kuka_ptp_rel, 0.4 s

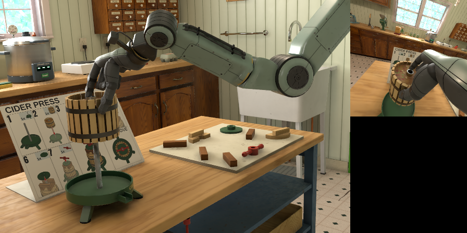R joints 6 37 82 -39 -79 71, 809 -208 297, 44 -13 -89, 19 -95 23, 51, tips 18 8 149, 18 102 150, 8 54 76, -14 51 68. Torso joints 703. Base. Camera 967 839 482, -33 -92 -23, -94 35 -5

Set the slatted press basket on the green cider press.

PTP_REL {A1 -0.04, A2 -1.77, A3 -3.11, A4 -0.75, A5 3.70, A6 3.26}
GRIP(35.2)
